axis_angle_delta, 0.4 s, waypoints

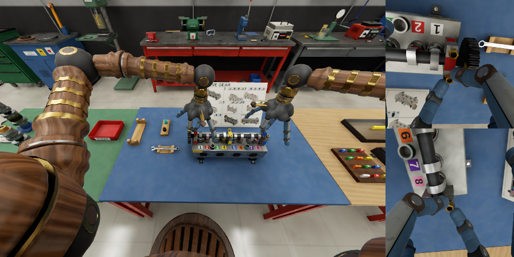R 628 -285 180, 0 0 -100, 73 -69 0, 10, tips 0 -15 179, 116 0 177, 0 15 179, -119 0 177. L 567 78 180, -2 9 -100, -88 47 6, 10, tips 0 14 178, 116 0 177, 0 -15 179, -129 0 171. Base. Head 10 48. Camera 115 13 689, 65 12 -75, 18 -98 0

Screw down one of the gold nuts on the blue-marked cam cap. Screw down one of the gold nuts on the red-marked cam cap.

right position: 0.0 0.0 0.2; rotation: 0.01 -0.01 1.00 34.9; gripper: 1.7; thumb: 0.0 -0.4 -0.1; index: 0.2 0.0 -0.1; middle: 0.0 0.3 0.0; ring: -0.6 0.0 -0.3
left position: -0.1 0.0 0.1; rotation: 0.01 -0.09 1.00 37.3; gripper: 1.7; thumb: 0.0 0.3 0.0; index: 0.0 0.0 0.0; middle: 0.0 -0.3 -0.1; ring: 0.0 0.0 -0.1
base: 0.0 0.0 0.0
